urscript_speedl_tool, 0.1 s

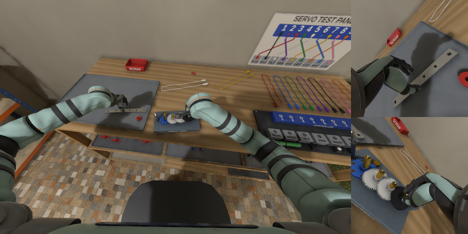R 66 475 345, 0 100 0, -6 0 100, 7, tips 13 29 104, 20 49 106, 5 49 105. L -288 511 418, 0 100 0, 5 0 -100, 37, tips 13 -14 104, 20 -64 105, 5 -64 106. Base. Head 1 48. Camera 553, 0 82 57, 100 0 0

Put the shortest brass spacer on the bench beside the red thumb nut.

speedl(in_tool([0.000, 0.000, 0.000, 0.00, 0.00, 0.00]), a=5) # right
rq_move(255) # right
set_thumb([0.000, 0.000, 0.000]) # right
set_index([0.000, 0.000, 0.000]) # right
set_middle([0.000, 0.000, 0.000]) # right
speedl(in_tool([0.000, 0.000, 0.000, 0.00, 0.00, 0.00]), a=5) # left
rq_move(137) # left
set_thumb([0.000, 0.000, 0.000]) # left
set_index([0.000, 0.000, 0.000]) # left
set_middle([0.000, 0.000, 0.000]) # left
set_base([0.000, 0.000, 0.00])
set_head([0.00, 0.00])
